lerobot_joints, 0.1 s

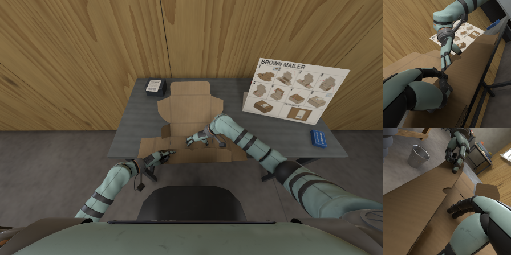R joints 31 24 -41 90 87 -79 -27, 396 -31 813, 1 3 -100, -2 100 3, 81, tips 13 -11 102, 18 89 104, 3 91 105. L joints -15 28 -19 115 79 -39 -37, 312 126 818, 23 -45 -86, -65 59 -48, 0, tips 28 -65 80, 28 -95 100, 5 -34 54. Torso joints 308. Base. Head 0 53. Camera 95 0 1425, 56 0 -83, 0 -100 0
{"right_j1.pos": 31.3, "right_j2.pos": 24.0, "right_j3.pos": -41.2, "right_j4.pos": 90.2, "right_j5.pos": 86.9, "right_j6.pos": -79.4, "right_j7.pos": -26.8, "right_grip.pos": 100, "right_thumb_x.pos": 13.2, "right_thumb_y.pos": -10.6, "right_thumb_z.pos": 102.4, "right_index_x.pos": 17.5, "right_index_y.pos": 89.0, "right_index_z.pos": 103.7, "right_middle_x.pos": 2.6, "right_middle_y.pos": 90.6, "right_middle_z.pos": 105.1, "left_j1.pos": -15.5, "left_j2.pos": 28.3, "left_j3.pos": -19.3, "left_j4.pos": 115.3, "left_j5.pos": 79.4, "left_j6.pos": -39.4, "left_j7.pos": -36.6, "left_grip.pos": 0, "left_thumb_x.pos": 27.6, "left_thumb_y.pos": -65.4, "left_thumb_z.pos": 79.5, "left_index_x.pos": 27.9, "left_index_y.pos": -95.4, "left_index_z.pos": 99.9, "left_middle_x.pos": 4.7, "left_middle_y.pos": -33.8, "left_middle_z.pos": 53.8, "t1.pos": 307.7, "forward.pos": 0.0, "left.pos": 0.0, "turn_left.pos": 0.0, "pan.pos": 0.0, "tilt.pos": 52.7}

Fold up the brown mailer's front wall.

{"right_j1.pos": 31.4, "right_j2.pos": 23.4, "right_j3.pos": -41.9, "right_j4.pos": 89.0, "right_j5.pos": 86.1, "right_j6.pos": -79.6, "right_j7.pos": -26.8, "right_grip.pos": 90, "right_thumb_x.pos": 13.2, "right_thumb_y.pos": -4.6, "right_thumb_z.pos": 104.4, "right_index_x.pos": 17.5, "right_index_y.pos": 89.6, "right_index_z.pos": 103.4, "right_middle_x.pos": 4.6, "right_middle_y.pos": 89.9, "right_middle_z.pos": 106.3, "left_j1.pos": -21.2, "left_j2.pos": 31.5, "left_j3.pos": -18.4, "left_j4.pos": 118.2, "left_j5.pos": 90.2, "left_j6.pos": -34.4, "left_j7.pos": -48.1, "left_grip.pos": 0, "left_thumb_x.pos": 27.6, "left_thumb_y.pos": -65.3, "left_thumb_z.pos": 79.7, "left_index_x.pos": 22.9, "left_index_y.pos": -96.4, "left_index_z.pos": 99.8, "left_middle_x.pos": 4.7, "left_middle_y.pos": -33.8, "left_middle_z.pos": 53.7, "t1.pos": 307.2, "forward.pos": 0.2, "left.pos": 0.0, "turn_left.pos": 0.0, "pan.pos": 0.0, "tilt.pos": 52.7}
